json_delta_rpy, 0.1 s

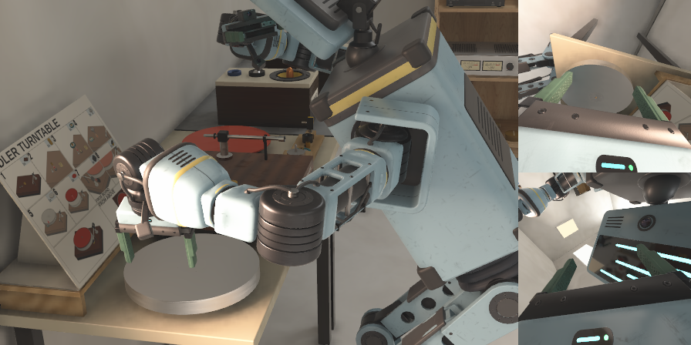R 344 -23 490, -58 80 18, -80 -60 9, 110. L 459 397 166, 1 -22 -97, 100 2 1, 110. Base. Camera -40 1573 856, 23 -89 -39, -97 -23 -5

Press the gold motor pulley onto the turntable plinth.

{"right": {"position": {"x": 17.7, "y": -9.1, "z": 12.7}, "rotation": {"roll": 1.3, "pitch": 9.5, "yaw": -1.0}}}
